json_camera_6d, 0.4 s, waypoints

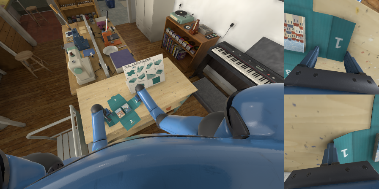R -18 65 957, 0 50 87, -77 55 -32, 0. L -312 210 871, 4 47 88, -77 58 -28, 72. Base. Camera 876, 0 -50 -87
{"right": {"position": [-0.018, 0.065, 0.957], "rotation": [0.635, 0.670, -0.385, -0.773, 0.550, -0.317], "gripper": 0.000}, "left": {"position": [-0.312, 0.210, 0.871], "rotation": [0.640, 0.666, -0.383, -0.767, 0.579, -0.276], "gripper": 0.072}, "base": [0.000, 0.000, 0.000]}

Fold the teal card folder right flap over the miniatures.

{"right": {"position": [-0.024, 0.060, 0.938], "rotation": [0.635, 0.670, -0.384, -0.772, 0.550, -0.318], "gripper": 0.000}, "left": {"position": [-0.306, 0.197, 0.859], "rotation": [0.640, 0.668, -0.380, -0.768, 0.568, -0.294], "gripper": 0.072}, "base": [0.000, 0.000, 0.000]}
